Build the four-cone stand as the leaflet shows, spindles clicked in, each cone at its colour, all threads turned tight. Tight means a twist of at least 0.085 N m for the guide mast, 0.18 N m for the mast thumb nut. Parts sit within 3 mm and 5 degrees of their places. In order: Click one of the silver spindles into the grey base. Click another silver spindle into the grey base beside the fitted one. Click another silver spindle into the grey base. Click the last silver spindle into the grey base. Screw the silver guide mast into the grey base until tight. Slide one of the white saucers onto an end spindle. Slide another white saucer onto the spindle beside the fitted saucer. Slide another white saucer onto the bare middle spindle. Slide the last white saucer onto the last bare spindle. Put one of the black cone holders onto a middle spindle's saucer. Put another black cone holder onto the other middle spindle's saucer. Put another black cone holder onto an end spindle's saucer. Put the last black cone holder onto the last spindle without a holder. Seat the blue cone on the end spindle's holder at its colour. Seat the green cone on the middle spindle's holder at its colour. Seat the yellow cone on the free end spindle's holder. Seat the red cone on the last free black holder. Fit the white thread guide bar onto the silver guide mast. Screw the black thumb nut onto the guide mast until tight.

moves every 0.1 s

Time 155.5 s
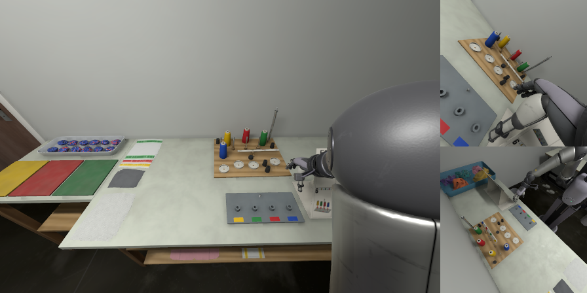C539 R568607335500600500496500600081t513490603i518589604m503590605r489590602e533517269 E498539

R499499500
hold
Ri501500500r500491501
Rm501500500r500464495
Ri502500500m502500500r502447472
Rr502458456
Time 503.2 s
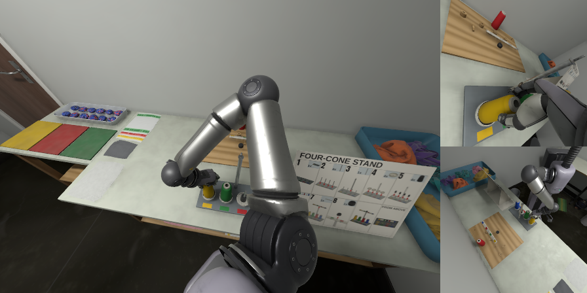C549 R488633318500600500586500550034t513515604i520561605m505561605r491534551e521543324 E455549

R502499498
Rt500512498r500501498
R500500499
hold
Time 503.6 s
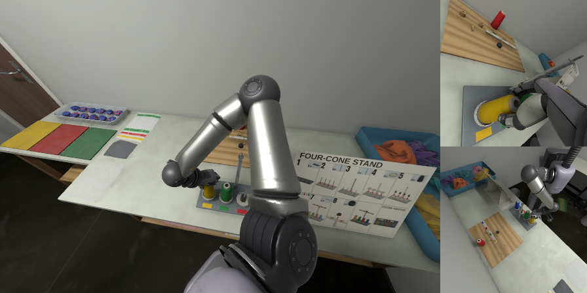C549 R489633318500600500586500550034t512515604i520561605m506561605r491535549e522543324 E455549

R499500499t500506499i500497499m500497499
Rt501500500i500501500m500499500r500499501
Rt500499500i500502500m500502500
Rt500498500i500503500m500503500
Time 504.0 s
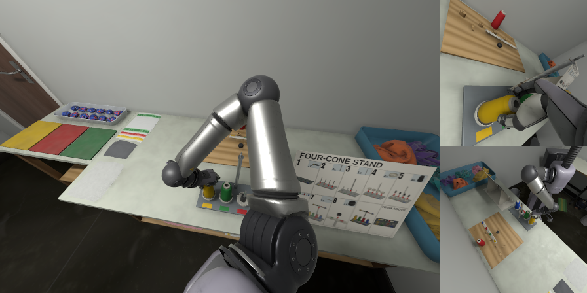C549 R488634318500600500586500550036t513513604i520562605m506562606r491534550e521544324 E455549

Rt500497500i500504500m500504500
Rt500494500i500507500m500507500r500500501
Rt500496500r500500503
Rr500500504
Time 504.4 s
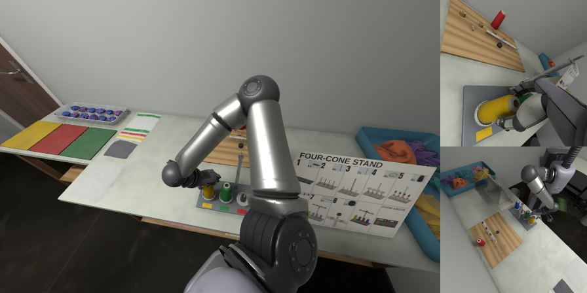C549 R488634318500600500586500550048t513509604i520569605m506569606r491534551e521544324 E455549

Rr500500504
hold
hold
Rr500500501
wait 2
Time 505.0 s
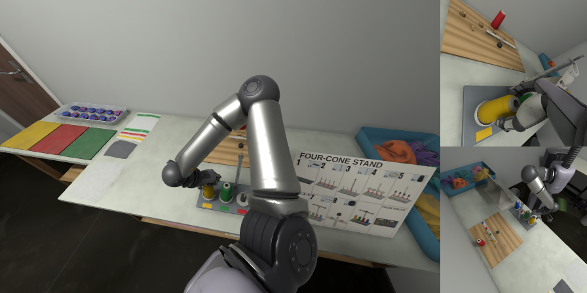C549 R488634318500600500586500550049t513508604i520570605m506570606r491534555e521544324 E455549

R500487499
R501474501t500499500i500501500m500501500
R504462508
R508459518501500500500e537490493
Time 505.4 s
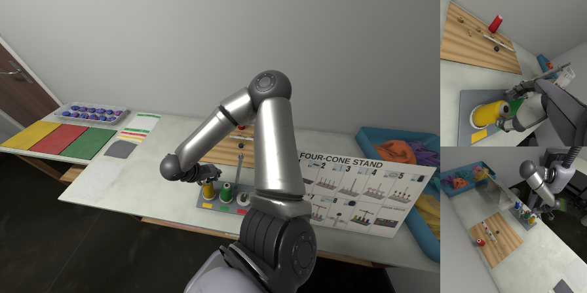C549 R489625320500600500586500550051t512508604i520571605m506571606r491534555e526540323 E455549

R514465534503499499500e543498494
R520475548504499499500
R523486557505499498500
R525493561505499498500
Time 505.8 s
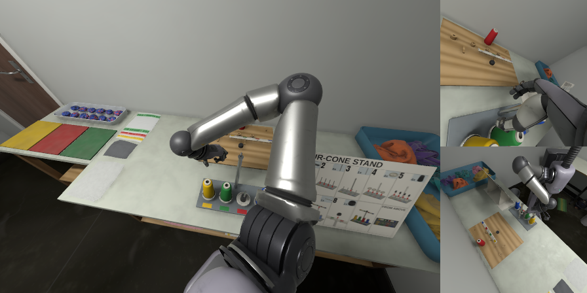C549 R496616336501600504586497551051t512508604i520571605m506571606r491534555e541541321 E455549

R525498562505499498500
R526500562506498499500
R526502563506498499500
R526502563506497499500
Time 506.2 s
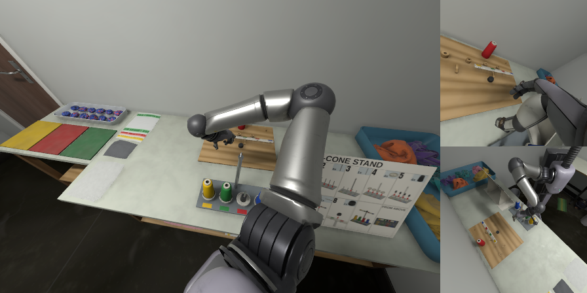C549 R505616358502600510585493552051t512507604i520571605m506571606r491534555e550546320 E455549

R526502563506496498500
R526502563506495498500
R526502563506495498500
R526502563506494499500
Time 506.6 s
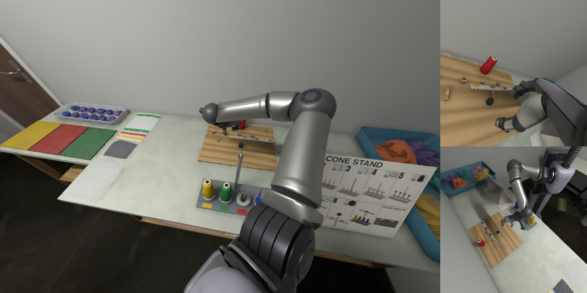C549 R514617380503599515582489556051t512507604i520571605m506571606r491534555e552549321 E455549

R526502563506493499500
R526502563506492499500
R526502563505491499500
R525502563503490500500
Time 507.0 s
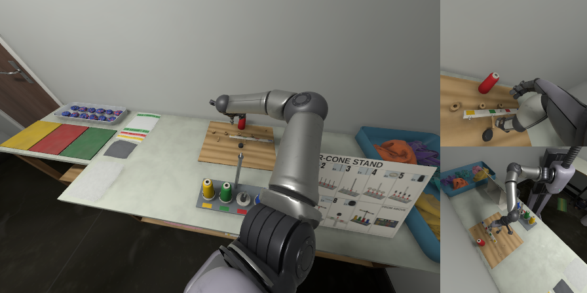C549 R523619402502598520576485563051t513507604i520571605m506571606r491534555e550552323 E455549

R525503564502489500500
R525506563501487500500
R523511560501484500500
R521516555501481500500
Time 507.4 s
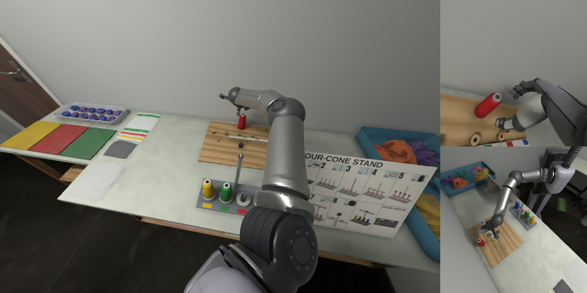C549 R532622423498598520566486574051t513507604i520571605m506571606r491534555e542558327 E455549

R515520541502480500500
R510521526503481500500
R504515513502486500500
R502507505
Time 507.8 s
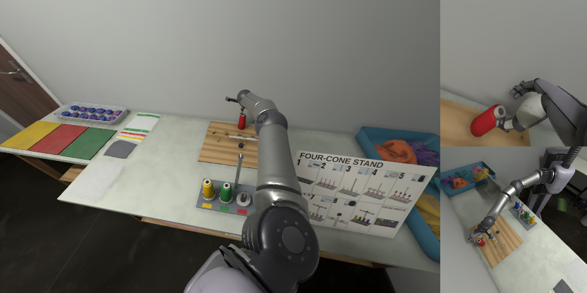C549 R535628433494598520550485586051t513507604i520571605m506571606r491534555e536570330 E455549

hold
hold
hold
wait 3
R500498497
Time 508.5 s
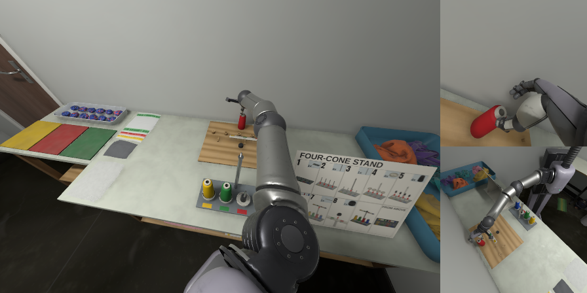C549 R535629433494598520549485586051t513507604i520571605m506571606r491534555e536572330 E455549

hold
hold
hold
hold
R499506498501500500500
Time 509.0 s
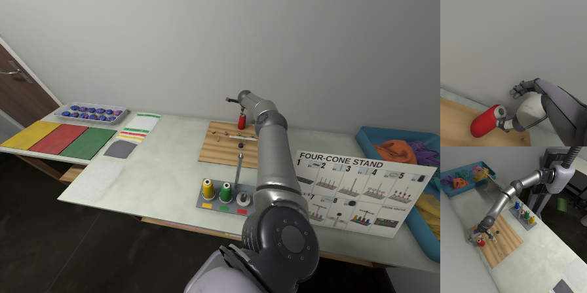C549 R535628433494598520549485586051t513507604i520571605m506571606r491534555e537571330 E455549

R499513497
R499519497
R499521498
R499519498
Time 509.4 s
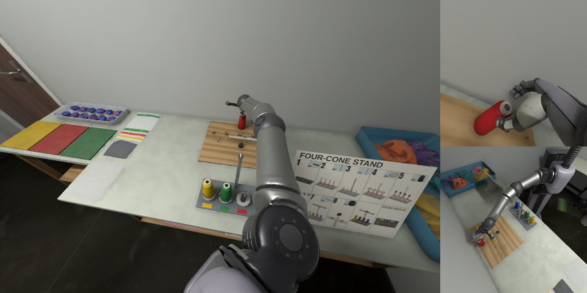C549 R535634432494598521549484586051t513507604i520571605m506571606r491534555e536574330 E455549

R499517498
hold
R500504498
hold
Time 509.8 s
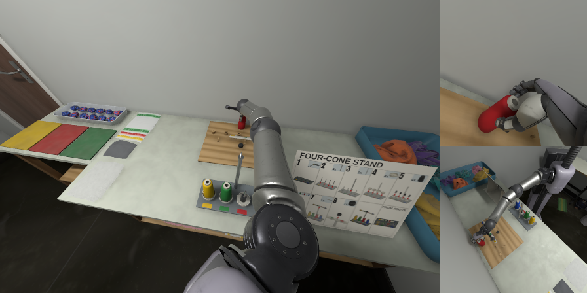C549 R535639432494598521549484586051t513507604i520571605m506571606r491534555e534577331 E455549

Rt500504500i500496500m500495500
Rt500505500i500495500
Rt500505500i500495500m500494500
Rt500505500i500495500m500494500
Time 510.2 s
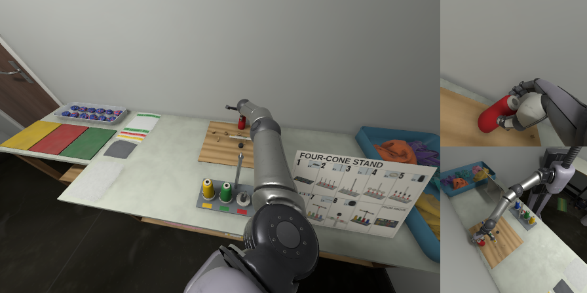C549 R535639432494598521549484586042t513511604i520566605m506566606r491534555e534577331 E455549

Rt500504500i500495500m500494500
Rt500504500i500495500m500494500
Rt500499500i500495500m500499499
Rt500502500i500499500m500498499
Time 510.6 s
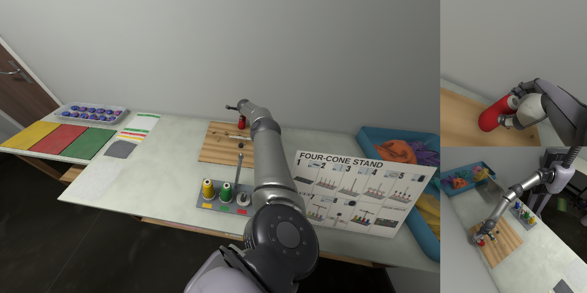C549 R535639432494598521549484586036t513513605i520561605m506561606r491534555e534577331 E455549

Rt500507499i500499500m500497499r500500499
Rt501512498i499497499m500495499r500500497
Rt501513498i499495499m499494498
Ri499494499m499492498r500500498
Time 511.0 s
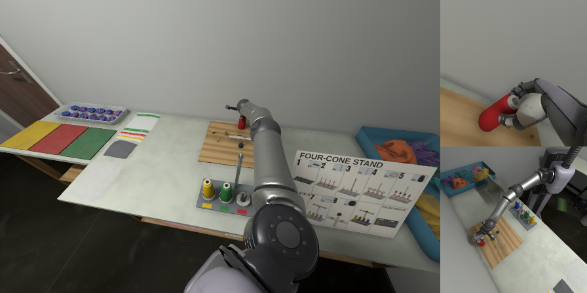C549 R535639432494598521549484586034t513515604i520561605m505561605r491534553e534577331 E455549

Rr500500498
Rr500500498
Rt500512498r500500498
hold
Rm500494498r500501498
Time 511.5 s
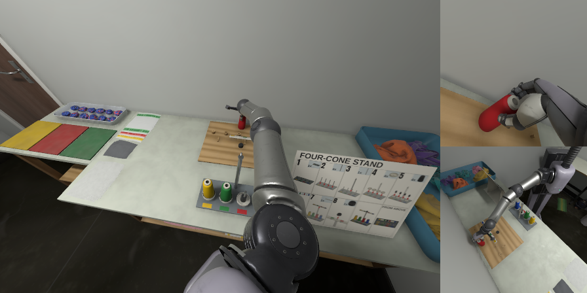C549 R535639432494598521549484586034t513515604i520561605m505561605r491534550e534577331 E455549

R499492498
R499481497501501500500
R495468490500503500500r500501498
R487460477500505500500e531459491
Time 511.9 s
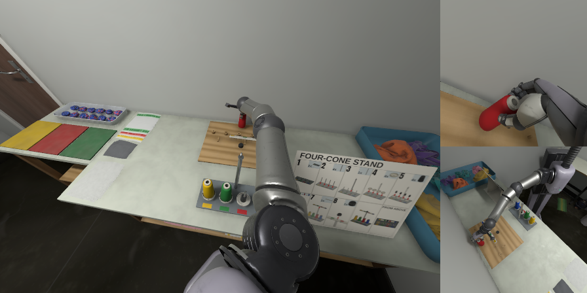C549 R535634431494598521550484585033t512515604i520561605m505560605r491535548e537572330 E455549

R479458463500508500500e537457486
R473462453501510500500
R469467448501511500500
R467473445500512500500
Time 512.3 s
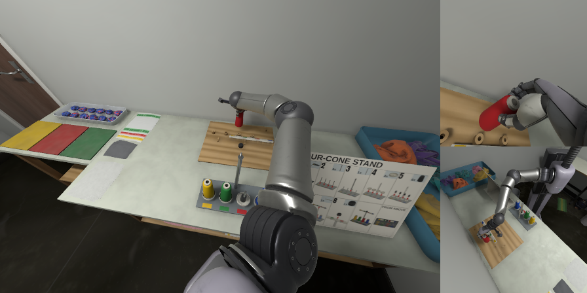C549 R526621418496597522559484579033t512515604i520561605m505560605r491536547e549559325 E455549

R467476444500513500500
R467479442499513500500
R468480441499513500500
R470480440499513500500
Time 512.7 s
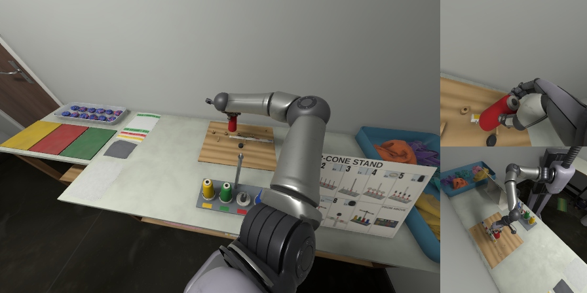C549 R515614399499597523570484570033t512515604i520561605m505560605r491536547e553554322 E455549

R472480439499514500500
R474480438499514500500
R477481437499514499500
R479481436499514499500e490486498
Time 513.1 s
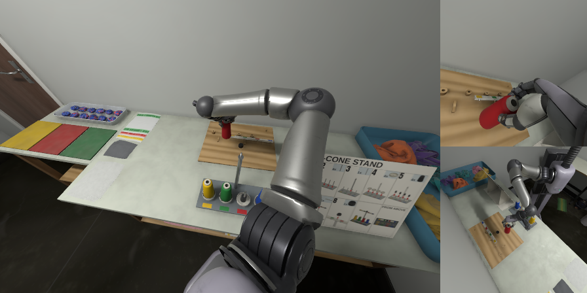C549 R506607378503597523580484557033t512515604i520561605m505560605r491536547e551548321 E455549

R481481436499513499500e489485498
R483481435499513500500e484476494
R485481435499513500500e478463487
R487481434498514500500e476459483
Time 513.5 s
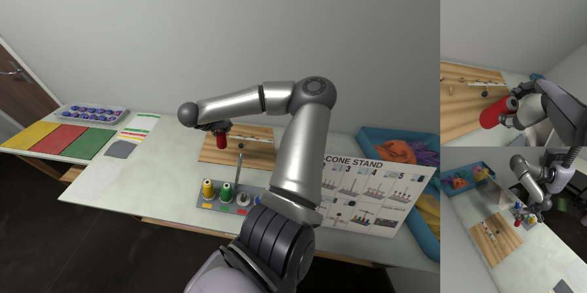C549 R501601356506597523588484545033t512515604i520561605m505560605r491536547e546540318 E455549

R489482433498514500500e475460480
R490484433498514499500e475464479
R490487433499514499500e475470480
R490493432499514500500e475477484
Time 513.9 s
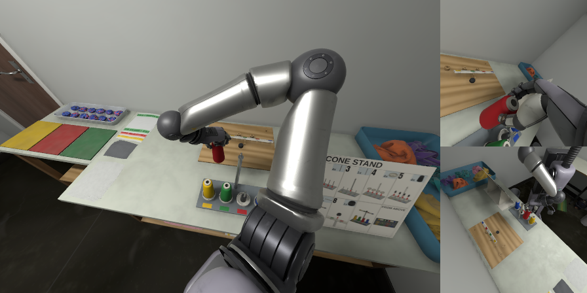C549 R497595334509597521594484530033t512515604i520560605m505560605r491536547e538527312 E455549

R491501440498513500500
R493510455498509500500
R496514472498506499500
R497511486
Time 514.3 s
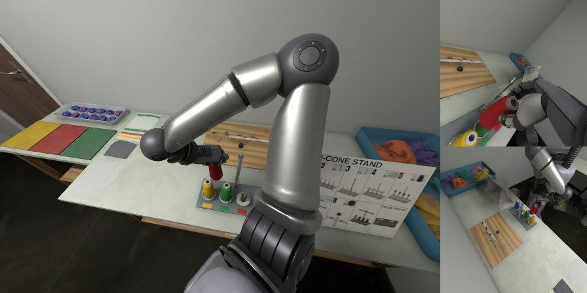C549 R495597318512597520597484519033t512515604i520560605m505560605r491536547e531523309 E455549

hold
hold
hold
hold
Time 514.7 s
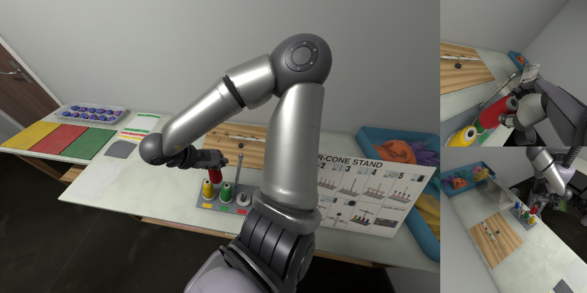C549 R495598316513597519597484518033t512515604i520560605m505560605r491536547e529523309 E455549

Rt500512498i499494499m501495499
hold
R499500499
hold
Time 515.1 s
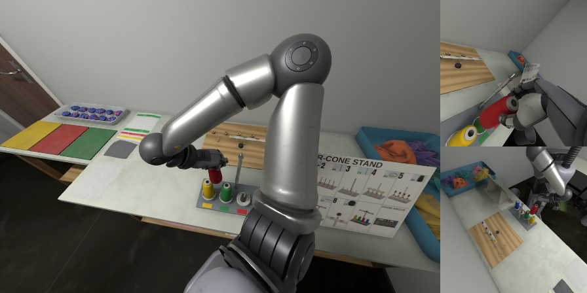C549 R495599316512597519597484518033t512515604i520560605m506561605r491536547e529523309 E455549

hold
hold
R499499499 B497498500
B488492500
B476483500
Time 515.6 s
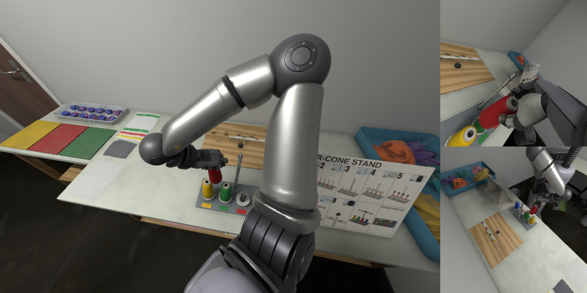C549 R495599316513597519597484518033t512515604i520560605m506561605r491536547e531523309 E455549

B465475500
B459471499
R503499499500500501500 B458471499
B465476500
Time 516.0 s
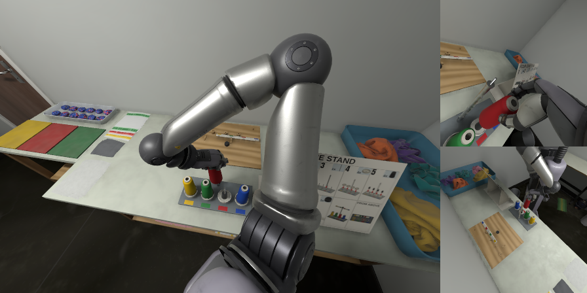C549 R495599316512598519597485518033t512515604i520560605m506561605r491536547e528523309 E455549

B476484500
Rt502512498 B490493500
hold
hold
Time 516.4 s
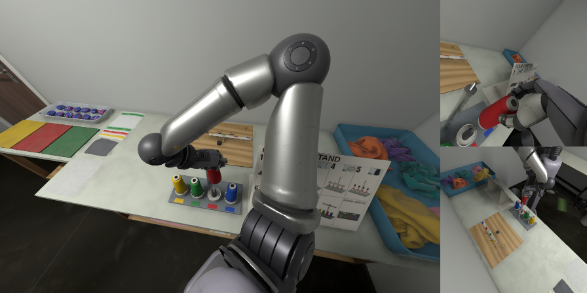C549 R494599316512598519597485518033t512515604i520560605m506561605r491536547e528523310 E455549

hold
hold
R502499499
hold
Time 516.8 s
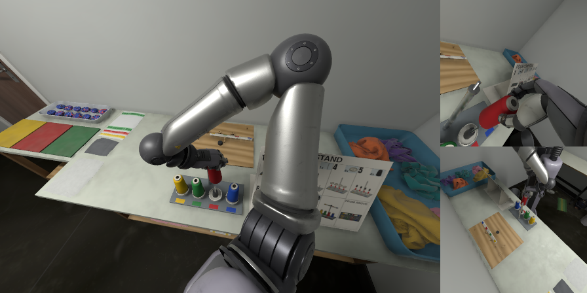C549 R495599316512598519597485518033t512515604i520560605m506561605r491536547e529523309 E455549

hold
R499512499
R500524499
R501531499
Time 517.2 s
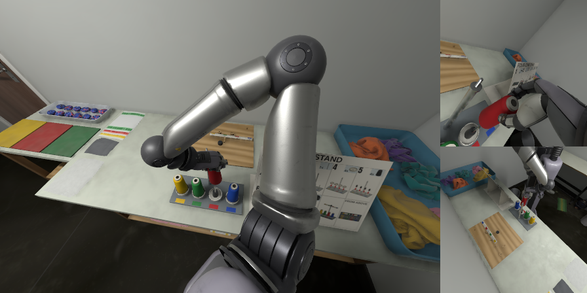C549 R495602316512598519597485518033t512515604i520560605m506561605r491536547e527524311 E455549

R500530500
R500521499
hold
hold
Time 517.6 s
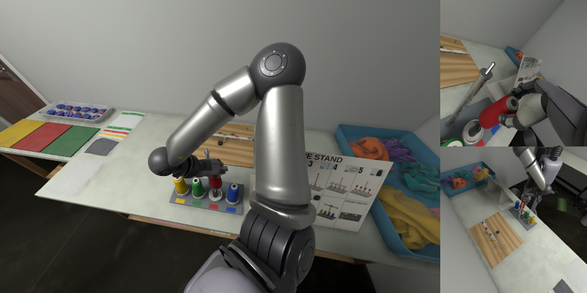C549 R495611316512597519597484518033t512515604i520560605m506561605r491536547e523527313 E455549

hold
R499499499
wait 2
R502501498497500501500
R503504498496500503500
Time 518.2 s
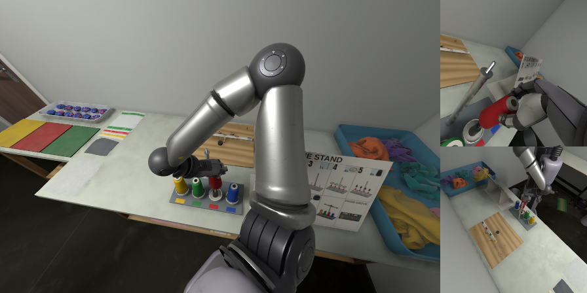C549 R495611316512598518597485518033t512515604i520560605m506561605r491536547e524527313 E455549

R504508498496500503500
R502511498
R501516498
R499522498
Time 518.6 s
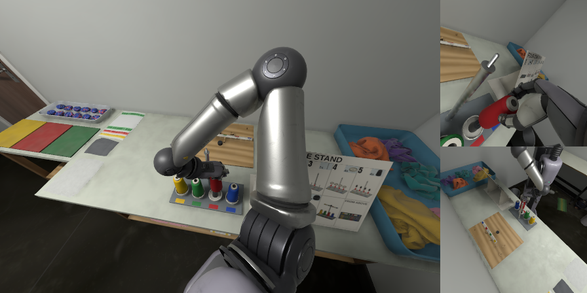C549 R496615316509599514598488518033t512515604i520560605m506561605r491536547e525529315 E455549

R499530499
R499536499
R500536499
R500531499
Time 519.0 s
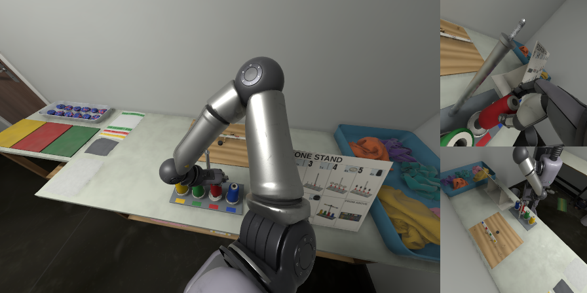C549 R496626316510598514598488518033t513515604i520561605m506561605r491536547e518533318 E455549

R500525499
R499515499
R500507499
Rt501509499i500495499m500495499
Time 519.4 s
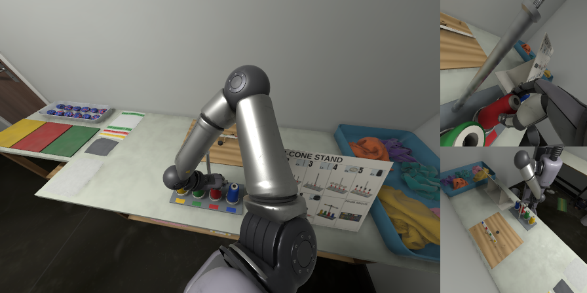C549 R496633316509599514598488518034t513515604i520561605m506561606r491536547e514537320 E455549

Rt500503500i500498500m500498500
Rt500499500i500501500m500501500
Rt500498500i500502500m500502500
Rt500497500i500504500m500504500
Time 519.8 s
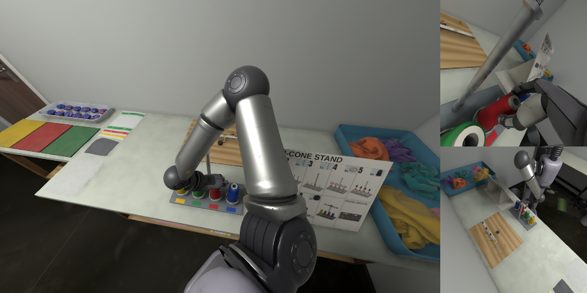C549 R496633316509599514598488518037t513513604i520562606m506562606r491536547e513537320 E455549

Rt500496500i500505500m500505500
Rt500495500i500507500m500507500r500499504
Rr500498505
Rt500499500m500503499r500498505
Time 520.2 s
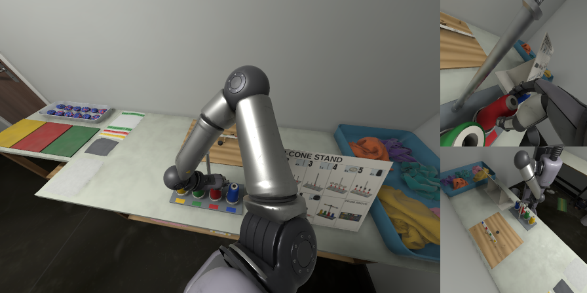C549 R496633316509599514598488518049t512508605i520569606m506569606r491534550e514537320 E455549

Rr500499504
Rr500500503
hold
hold
Rt500505500i500496500m499495500r500500501
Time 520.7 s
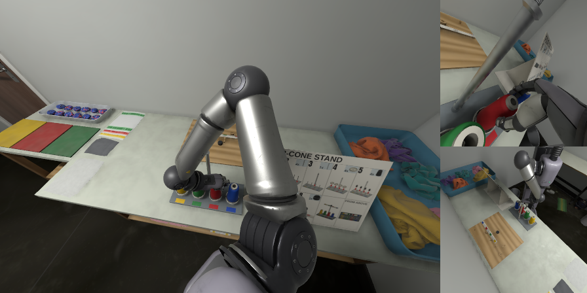C549 R496633316509599514598488518049t512508605i520570606m506570605r491534555e514537320 E455549

hold
Rt500505500i500496500m500495500
Rt500504500i500495500m500495500
Rt500504500i500495500m500495500
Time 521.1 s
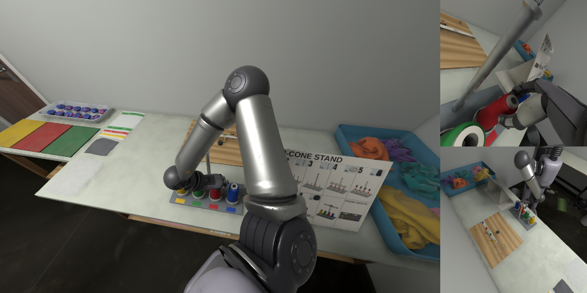C549 R496633316509599514598488518038t513514605i520564606m505563605r491534556e514537320 E455549

Rt500501500i500494500m500495500
Rt500499500i500499500m500495500
Rm500495500
Rt500506499i500497499m500500499
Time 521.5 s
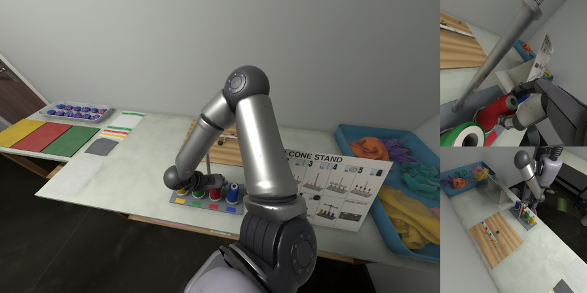C549 R496633316509599514598488518036t512512605i520562606m505559605r491534556e513537320 E455549

Rt501512498i499494499m500499499r500500498
Rt501509499i499496499m500500499
Rt501508499i499496499m500498499r500500497
Rt501508499i500495499m500497499
R499498499t501509499r500500498
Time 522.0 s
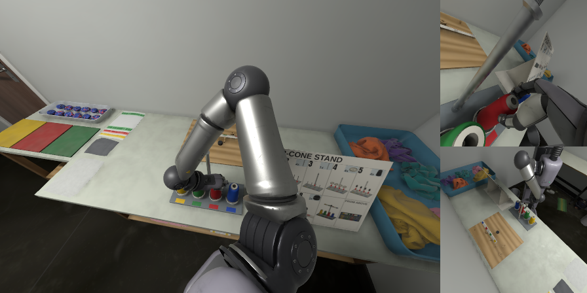C549 R496633316509599514598488518034t513514604i520561605m505560605r491534553e514537320 E455549

Rr500500498
R498498498r500500498
Ri499494499r500500498
R498500498t501509499r500501498
